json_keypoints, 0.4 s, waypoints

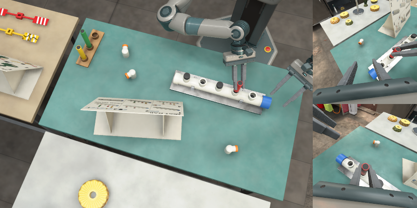R 608 146 148, 49 41 -77, 64 -77 0, 23. L 604 316 211, 58 -20 -79, -33 -94 0, 59. Base. Camera 1235 141 1476, -26 -20 -94, -51 86 -4
{"right": {"points": [548.4, 96.2, 239.6, 593.7, 162.3, 147.7, 621.4, 129.3, 147.7]}, "left": {"points": [533.5, 340.6, 305.3, 590.5, 278.7, 211.0, 616.8, 353.4, 211.1]}, "base": [0.0, 0.0, 0.000]}

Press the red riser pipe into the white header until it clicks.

{"right": {"points": [547.2, 95.3, 223.9, 600.1, 153.0, 132.4, 612.9, 137.6, 132.4]}, "left": {"points": [533.5, 340.4, 305.3, 590.5, 278.7, 211.0, 616.8, 353.3, 211.2]}, "base": [0.0, 0.1, 0.000]}
